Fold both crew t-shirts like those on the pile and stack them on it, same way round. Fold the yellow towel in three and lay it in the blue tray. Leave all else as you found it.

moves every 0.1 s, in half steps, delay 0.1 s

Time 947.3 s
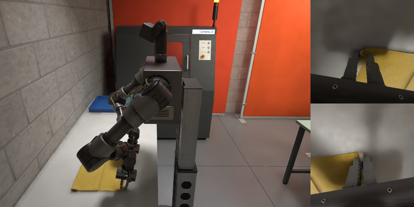C523 R456734546479598500598521500006e433640593 L456733481479598500402479500009e435640432

L502502500500500500495
R500502500
hold
hold
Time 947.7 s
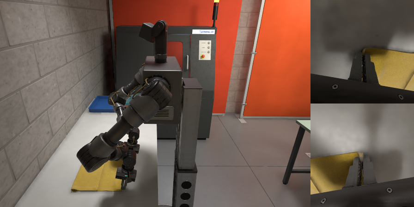C523 R456734546479598500598521500006e433640593 L456734481479598500402479500004e435640432

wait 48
R500494500 L502494500499502496500
R500486500501500496500 L502486500501502494500
R498476498500500492500 L500476500500500492500
R496470499500502490500 L500470500500500490500
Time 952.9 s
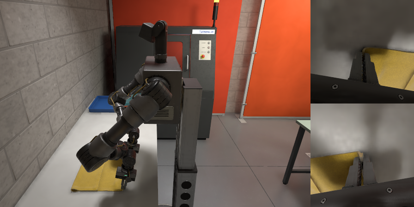C523 R456733546480598500598520500006e433640593 L456732481480598500402480501004e434640431

R494464499500502490500 L498464500500500490500
R494462501500500490500 L496464501500500488500
R492460500500500490500 L492462500500500488500
R490460500500500492500 L490462500500500490500e472466505
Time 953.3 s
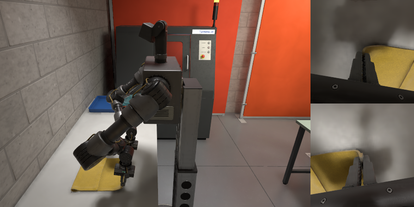C523 R455726545486599500599514499006e430636594 L456726481487599500401487501004e432636431

R488464500500500492500 L487464498499500492500e472466505
R488468500500500492500e477466498 L486468501499500492500
R488474500500500492500e477466496 L486474501499500492500
R490480500501500494500e478470492 L490480502501500494500
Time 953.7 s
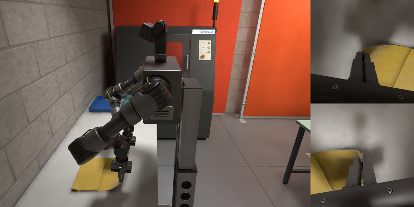C523 R453719546492600500600508499006e426631594 L453719481492600500400492501004e427630431

R494490499e487482494 L494488499
L498494498500500498500
R500498500
hold
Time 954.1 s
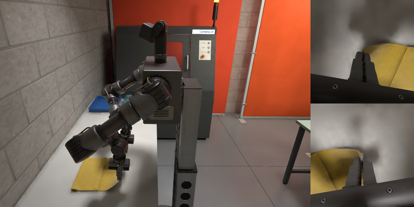C523 R451717545495600500600505499006e423627593 L452716481495600500400495501004e425628431

hold
hold
R494492499500500498500 L494494501500500498500
R486484501 L486484501
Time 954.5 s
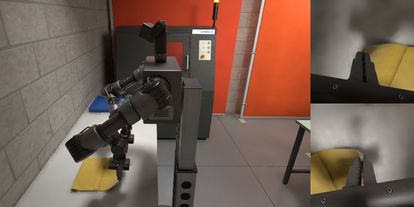C523 R452716546495600500600505499006e423626594 L452716481495600500400495501004e425627431

R474472501499500496500 L472474501501500496500
R466468502501500494500 L464468501501498494500e476454492
R455468500500500492500 L456468502500498492500e469440498
R449470499500498492500 L451470501500500492500e471442497
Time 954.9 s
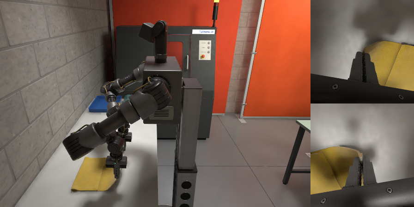C523 R447712546497600500600503499006e421622595 L447712481497600500400497500004e423623430

R445474500499498492500 L447476500500500492500e480452492
R443478500499500494500 L443478499501500494500e487462486
R441482499499500494500 L441482499501500494500
R438486497501500494500 L439486499499500494500
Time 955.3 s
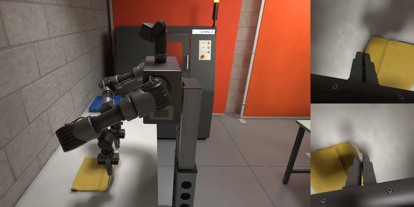C523 R437707546502600500600498500006e418615599 L438707481502600500400502500004e418613429

R438492497501500494500 L436492498499500494500
R437498500501500494500 L437498500499500494500
R439504499 L438504497501500494500
R439508499499500496500 L439506499501500496500
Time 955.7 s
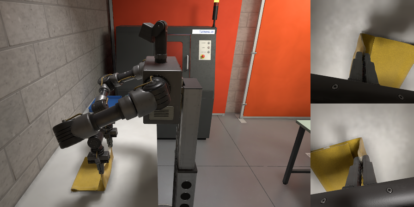C523 R426705545506600500600494500006e416611600 L426706481506600500400506500004e417609428

R439510499499500496500 L438510497501500496500
R439512499499500494500 L441512499499500496500
R441514499499500494500 L443516499499500494500
R441518499501500494500 L443518500499500494500
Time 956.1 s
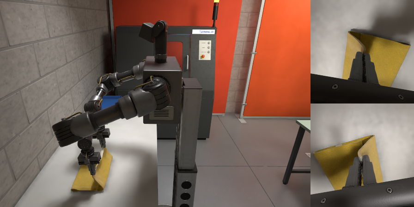C523 R414707545510600500600490500006e416610598 L414707481510600500400510500004e416608429

R443524499501500494500 L445524498501500494500
R445528498 L447528498501500494500
R449532499499502496500 L451532497501500494500
R451536499501500494500 L453536499499500494500
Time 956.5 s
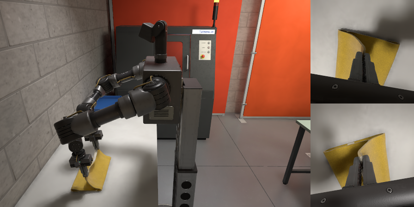C523 R403711545514599500599486500006e415611592 L404712481514599500401514500004e415609435

R455542500501500494500 L455542500499500496500
R457546500501500496500 L460546501499500496500
R465548500499500496500 L465546500499500496500
R474546501499500496500 L473544499499500496500
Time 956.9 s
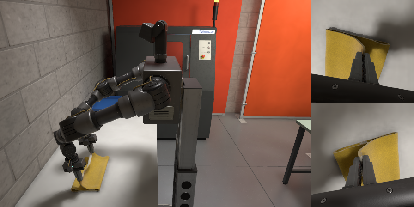C523 R394719545518598500598482500006e416615580 L395719481518598500402518500004e415614445

R482540501501500496500 L482540499499500496500
R486530501 L488530500
R491516498 L494516501
R494504499500500502500 L498506498500500500500
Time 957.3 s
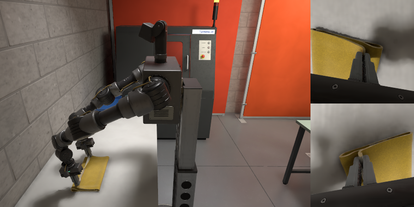C523 R390727545521598500598479500006e422622563 L391727481521598500402521500004e418620458

hold
hold
hold
hold
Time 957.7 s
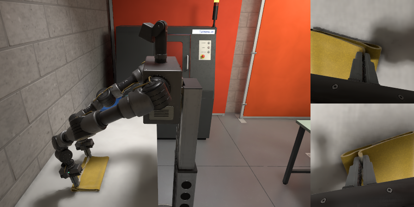C523 R389728545521598500598479500006e423623561 L390728481521598500402521500004e419621459

R502500500
hold
R502500500500500500520 L500498500500500500523
hold
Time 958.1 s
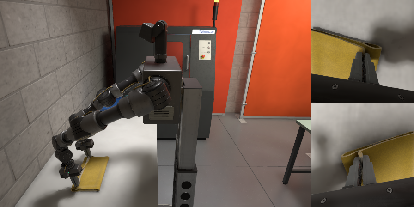C523 R389728545521598500598479500006e423623561 L390728481521598500402521500004e419621459

hold
hold
hold
hold
